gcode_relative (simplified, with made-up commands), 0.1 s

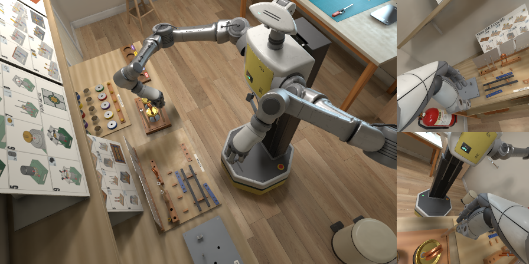R 598 -157 1035, 0 0 -100, -81 58 0, 2, tips 17 41 134, 26 61 135, 6 57 134, -11 46 60. L 426 363 1254, 0 0 -100, -96 -27 0, 35, tips 14 -25 134, 26 -77 136, 7 -77 135, -11 -43 71. Base. Camera 657 691 2061, -15 -50 -85, -91 41 -8

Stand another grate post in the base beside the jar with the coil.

T1 G91 G1 X-0.6 Y-0.4 Z0.0 A0.2 B-0.2 C-10.2 S0.0
T2 G91 G1 X-0.1 Y-0.5 Z0.2 A0.0 B0.0 C0.0 S35.1
